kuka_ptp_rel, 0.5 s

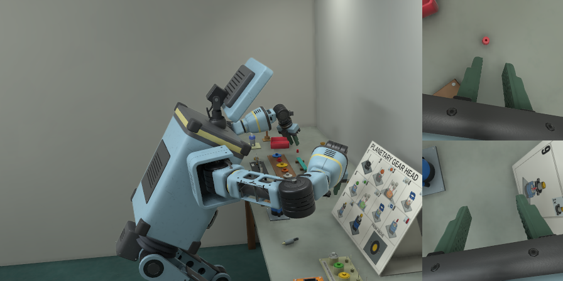R joints 127 67 -87 115 -68 72 -32, 470 -235 934, 6 48 -87, 98 -18 -3, 59. L joints 97 54 -46 67 53 -82 -144, 664 556 871, 40 22 -89, 52 -85 3, 27. Torso joints 331. Base. Camera -234 -1737 1645, 18 94 -29, 97 -22 -8

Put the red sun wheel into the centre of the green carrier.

L: PTP_REL {A1 0.55, A2 -1.48, A3 -0.99, A4 -4.16, A5 -1.88, A6 3.77, A7 -3.96}
